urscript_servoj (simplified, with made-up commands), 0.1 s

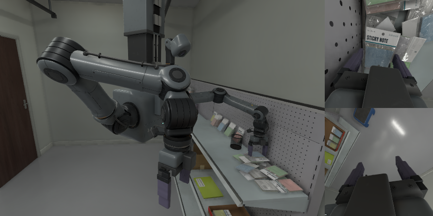R joints -16 136 24 114 -70 40 138, 415 -365 287, 0 0 -100, 0 -100 0, 94. L joints 104 51 -125 68 -67 18 57, 565 476 52, 5 -4 -100, -79 -61 -1, 87. Torso joints 532. Base. Camera 589 -686 596, -55 80 -24, 82 57 1
right: servoj([-0.2763, 2.3698, 0.4250, 1.9961, -1.2275, 0.6940, 2.4103])
right: rq_move(0)
left: servoj([1.8152, 0.8862, -2.1745, 1.1941, -1.1775, 0.3179, 0.9873])
left: rq_move(18)
set_torso([0.532])
set_base([0.000, 0.000, 0.0000])

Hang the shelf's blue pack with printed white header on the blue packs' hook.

left: servoj([1.8034, 0.8835, -2.1722, 1.1905, -1.1682, 0.3148, 0.9896])
set_base([0.000, 0.000, 0.0002])
